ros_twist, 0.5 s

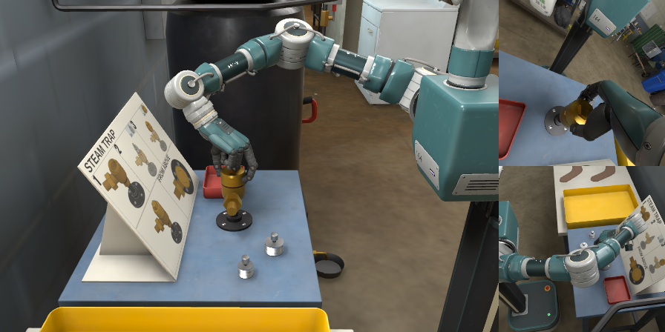R 521 -58 132, 0 1 -100, -94 34 0, 49, tips 15 14 124, 24 77 125, 5 78 125, -9 40 58, -21 40 53. Base. Camera 493 847 619, -1 -89 -46, -100 1 -1

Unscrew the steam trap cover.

twist: {linear: {x: 0.001, y: 0.000, z: 0.001}, angular: {x: -0.01, y: 0.01, z: 1.96}}
gripper: {position: 0.035}
thumb: {thumb_x: 0.000, thumb_y: 0.000, thumb_z: 0.000}
index: {index_x: 0.000, index_y: 0.000, index_z: 0.000}
middle: {middle_x: 0.000, middle_y: 0.000, middle_z: 0.000}
ring: {ring_x: -0.002, ring_y: 0.002, ring_z: -0.001}
little: {little_x: -0.001, little_y: 0.003, little_z: -0.003}
cmd_vel: {linear: {x: 0.000, y: 0.000}, angular: {z: 0.000}}
